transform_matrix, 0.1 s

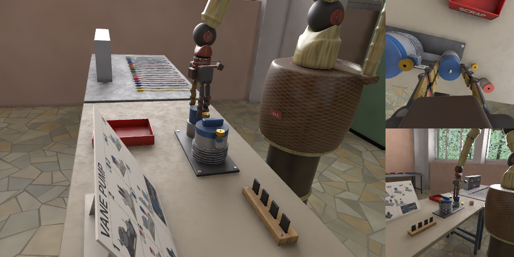R 485 -153 121, 1 -1 -100, -5 -100 0, 57. Base. Camera 1084 655 515, -53 -73 -43, -83 56 7
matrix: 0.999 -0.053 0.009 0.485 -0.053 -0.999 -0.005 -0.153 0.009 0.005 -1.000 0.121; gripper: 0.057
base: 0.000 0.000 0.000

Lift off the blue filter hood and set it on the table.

matrix: 0.999 -0.053 0.005 0.485 -0.053 -0.999 -0.004 -0.153 0.005 0.004 -1.000 0.121; gripper: 0.048
